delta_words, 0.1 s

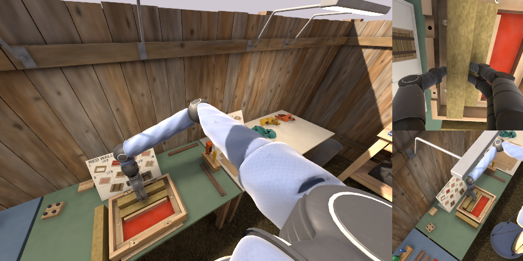R -349 829 436, 0 100 1, 48 0 -88, 43, tips 0 -33 176, 15 32 178, -15 32 178. Base. Camera 935, 0 60 80, 100 0 0

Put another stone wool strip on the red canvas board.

R down 9 near 2 tipaway 0 close 15t500511497i500491498m500491498 B500500500
